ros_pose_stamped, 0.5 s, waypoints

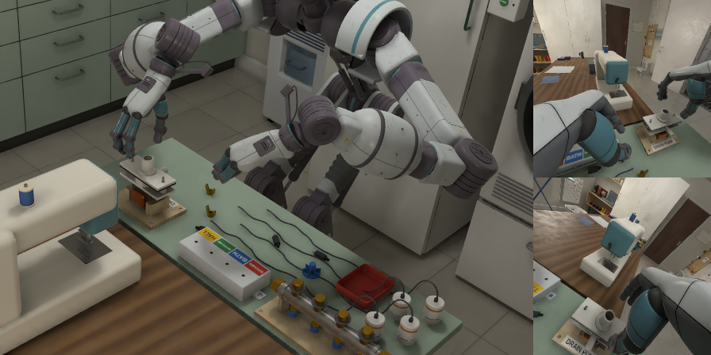R 825 80 175, 3 0 -100, 100 6 3, 74, tips 21 11 153, 30 105 155, 6 105 154. L 758 294 181, -3 -57 -82, -100 7 -1, 12, tips 21 -35 153, 23 -80 155, 9 -55 92. Base. Camera 1898 1350 1211, -64 -53 -55, -68 72 10
right_pose: {position: {x: 0.8248, y: 0.0800, z: 0.1755}, orientation: {x: 0.685, y: 0.729, z: 0.010, w: 0.009}}
right_gripper: {position: 0.0737}
right_thumb: {thumb_x: 0.0214, thumb_y: 0.0111, thumb_z: 0.1532}
right_index: {index_x: 0.0298, index_y: 0.1053, index_z: 0.1549}
right_middle: {middle_x: 0.0059, middle_y: 0.1052, middle_z: 0.1545}
left_pose: {position: {x: 0.7582, y: 0.2940, z: 0.1810}, orientation: {x: 0.651, y: -0.697, z: 0.207, w: 0.217}}
left_gripper: {position: 0.0116}
left_thumb: {thumb_x: 0.0213, thumb_y: -0.0355, thumb_z: 0.1533}
left_index: {index_x: 0.0231, index_y: -0.0804, index_z: 0.1549}
left_middle: {middle_x: 0.0087, middle_y: -0.0546, middle_z: 0.0925}
base: {forward: 0.0000, left: 0.0000, turn_left: 0.000}

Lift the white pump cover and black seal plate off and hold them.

right_pose: {position: {x: 0.8233, y: 0.0834, z: 0.1060}, orientation: {x: 0.685, y: 0.729, z: 0.011, w: 0.008}}
right_thumb: {thumb_x: 0.0216, thumb_y: 0.0113, thumb_z: 0.1532}
right_index: {index_x: 0.0297, index_y: 0.1055, index_z: 0.1549}
right_middle: {middle_x: 0.0059, middle_y: 0.1054, middle_z: 0.1545}
left_pose: {position: {x: 0.7581, y: 0.2938, z: 0.1805}, orientation: {x: 0.651, y: -0.697, z: 0.208, w: 0.217}}
left_gripper: {position: 0.0120}
left_thumb: {thumb_x: 0.0212, thumb_y: -0.0357, thumb_z: 0.1533}
left_index: {index_x: 0.0231, index_y: -0.0805, index_z: 0.1549}
left_middle: {middle_x: 0.0087, middle_y: -0.0547, middle_z: 0.0926}
base: {forward: 0.0001, left: 0.0000, turn_left: 0.000}
